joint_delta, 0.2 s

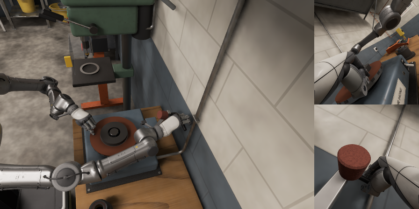R joints 76 30 -38 32 -143 3 -153, 1008 -166 198, 83 21 -52, 53 0 85, 15, tips 16 35 134, 24 66 136, 7 66 136, -11 67 131. L joints 36 41 -54 130 9 -42 46, 557 -24 46, 41 -49 -77, -49 59 -64, 0, tips 23 -48 86, 17 -61 137, 6 -47 80, -11 -43 71. Torso joints 719. Camera 612 -716 998, 27 63 -73, 95 -29 10

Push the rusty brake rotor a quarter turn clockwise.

R514500467480510489520500t500500500i500499499m500499499r500500500 L495506498482509514495500t500500501i502513496m500500500r500500501 T499
